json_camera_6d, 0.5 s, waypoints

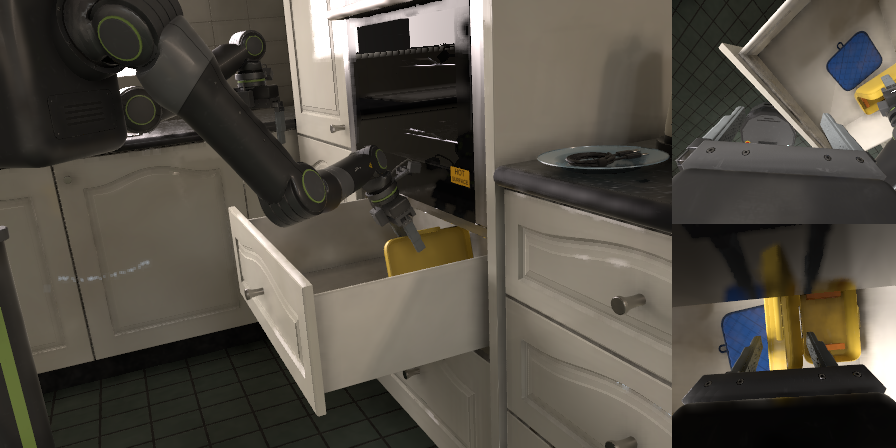R 167 38 1315, 49 78 38, 35 22 -91, 64. L -180 -197 1380, 9 96 27, 91 3 -41, 110. Camera 1109, -9 -96 -27
{"right": {"position": [0.167, 0.038, 1.315], "rotation": [0.799, -0.578, 0.163, 0.347, 0.223, -0.911], "gripper": 0.064}, "left": {"position": [-0.180, -0.197, 1.380], "rotation": [0.407, -0.283, 0.868, 0.909, 0.035, -0.415], "gripper": 0.110}}

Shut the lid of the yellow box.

{"right": {"position": [0.188, 0.065, 1.267], "rotation": [0.798, -0.580, 0.162, 0.347, 0.224, -0.911], "gripper": 0.064}, "left": {"position": [-0.180, -0.197, 1.380], "rotation": [0.407, -0.284, 0.868, 0.909, 0.034, -0.415], "gripper": 0.110}}
